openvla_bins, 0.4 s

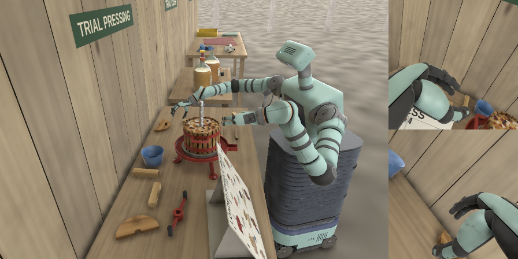R -97 -83 1574, -35 88 32, -90 -23 -36, 57, tips 12 5 104, 20 74 105, 5 74 105. L 132 -40 969, -46 2 89, 85 -28 45, 30, tips 13 -18 104, 20 -60 105, 5 -61 105. Base. Camera 816, -2 -87 -48

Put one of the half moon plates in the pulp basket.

129 134 132 128 128 131 179 128 128 128 128 128 128 128 128 128 131 134 133 126 127 129 95 128 128 128 128 128 128 128 128 128 128 128 128
